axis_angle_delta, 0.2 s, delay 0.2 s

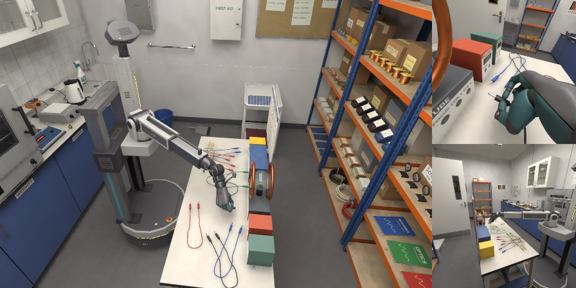R 690 -559 46, 46 -5 -88, -12 -99 0, 0, tips 19 36 105, 21 56 103, 7 32 70, -8 29 64, -17 31 56. Base. Camera 644 -1469 1152, -4 81 -59, 100 5 1

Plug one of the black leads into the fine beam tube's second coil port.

position: 1.7 -0.7 -1.6; rotation: -0.06 -0.13 0.99 3.5; thumb: 0.1 0.8 -0.4; index: 0.0 -0.6 -0.4; middle: 0.0 0.0 0.0; ring: 0.0 0.0 -0.1; little: 0.0 0.0 0.1
base: 0.0 0.0 0.0
